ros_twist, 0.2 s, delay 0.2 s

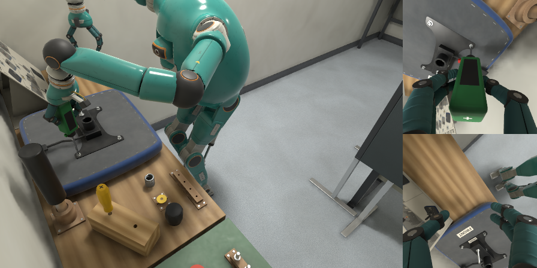R 417 -188 990, 0 -1 -100, -89 46 0, 75, tips 0 -47 145, 12 46 147, -12 46 146. L 573 252 993, 18 -29 -94, 83 56 -1, 35, tips 0 26 145, 12 -26 146, -12 -27 146. Base. Camera 535 989 1523, -37 -63 -68, -88 48 4

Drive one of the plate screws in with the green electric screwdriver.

right_twist: {linear: {x: 0.000, y: 0.000, z: 0.000}, angular: {x: 0.00, y: 0.00, z: 0.00}}
right_gripper: {position: 0.075}
right_thumb: {thumb_x: 0.000, thumb_y: 0.000, thumb_z: 0.000}
right_index: {index_x: 0.000, index_y: 0.000, index_z: 0.000}
right_middle: {middle_x: 0.000, middle_y: 0.000, middle_z: 0.000}
left_twist: {linear: {x: 0.000, y: 0.000, z: 0.000}, angular: {x: 0.00, y: 0.00, z: 0.00}}
left_gripper: {position: 0.021}
left_thumb: {thumb_x: 0.000, thumb_y: 0.000, thumb_z: 0.000}
left_index: {index_x: 0.000, index_y: 0.000, index_z: 0.000}
left_middle: {middle_x: 0.000, middle_y: 0.000, middle_z: 0.000}
cmd_vel: {linear: {x: 0.000, y: 0.000}, angular: {z: 0.00}}
